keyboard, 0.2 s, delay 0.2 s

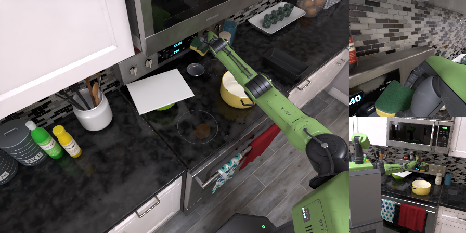R 138 778 1040, -48 76 44, 40 -26 88, 46, tips 16 14 125, 21 75 126, 4 75 126, -13 70 122. Camera 992, 0 81 58, 100 1 0

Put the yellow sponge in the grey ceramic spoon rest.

> d1 f21 x15
